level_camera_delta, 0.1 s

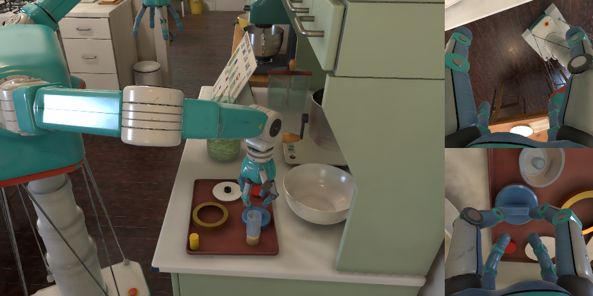R 86 590 683, -1 100 -1, -77 0 63, 38, tips 0 -26 123, 26 0 123, 0 26 123, -26 0 123. L -198 299 1139, 0 100 0, 43 0 -90, 126, tips 0 73 123, 73 0 123, 0 -73 123, -73 0 123. Base. Camera 1530, 0 54 84, 100 0 0

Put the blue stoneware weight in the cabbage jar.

R501506500500500500499t500500500i500500500m500500500r500500500 L500499501 B500500500
